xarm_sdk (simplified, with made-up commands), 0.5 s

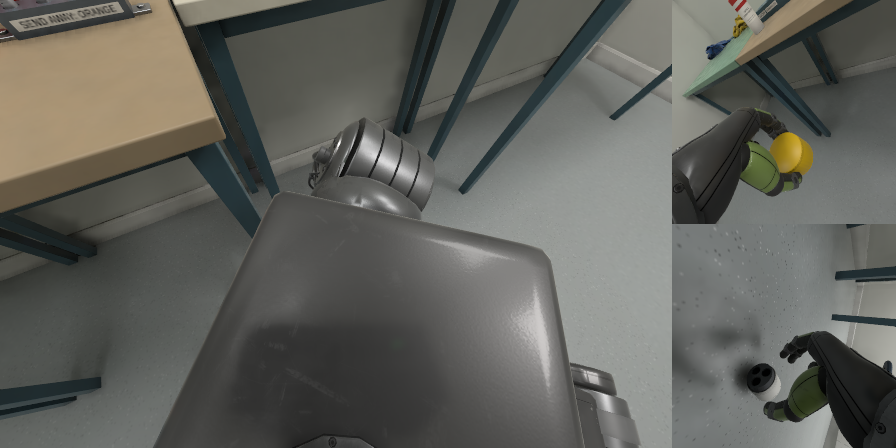R 14 -403 63, -59 29 -75, -21 -96 -20, 68, tips 15 6 124, 23 88 126, 6 88 125, -10 40 66, -22 39 60. L 397 335 751, 11 -2 -99, -98 16 -11, 50, tips 16 -14 124, 23 -79 125, 7 -78 125, -10 -43 56, -22 -42 51. Base. Head -75 62. Camera 36 -62 959, 12 -45 -88, -97 -26 0
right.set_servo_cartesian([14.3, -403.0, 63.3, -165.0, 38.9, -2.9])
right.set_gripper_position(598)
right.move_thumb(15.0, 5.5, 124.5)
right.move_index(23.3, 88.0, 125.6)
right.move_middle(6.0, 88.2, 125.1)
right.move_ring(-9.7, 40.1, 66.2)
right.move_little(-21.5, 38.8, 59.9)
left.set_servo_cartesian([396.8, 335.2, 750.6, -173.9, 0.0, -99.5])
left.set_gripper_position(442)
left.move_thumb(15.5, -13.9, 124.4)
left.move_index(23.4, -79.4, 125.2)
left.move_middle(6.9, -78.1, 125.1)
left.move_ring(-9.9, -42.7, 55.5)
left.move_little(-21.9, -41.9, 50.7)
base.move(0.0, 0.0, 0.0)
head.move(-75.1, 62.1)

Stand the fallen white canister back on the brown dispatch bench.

right.set_servo_cartesian([14.8, -402.4, 60.1, -165.0, 38.9, -3.3])
right.set_gripper_position(593)
right.move_thumb(15.0, 6.9, 124.4)
right.move_index(23.3, 88.2, 125.5)
right.move_middle(6.0, 87.3, 125.1)
right.move_ring(-9.8, 39.9, 66.4)
right.move_little(-21.1, 38.9, 59.7)
left.set_servo_cartesian([396.8, 335.1, 750.5, -173.9, 0.0, -99.5])
left.set_gripper_position(309)
left.move_thumb(16.8, -32.0, 122.0)
left.move_index(22.7, -70.5, 124.2)
left.move_middle(6.9, -70.0, 123.1)
left.move_ring(-10.1, -42.5, 55.7)
left.move_little(-21.4, -41.5, 51.1)
base.move(0.1, -0.1, 0.0)
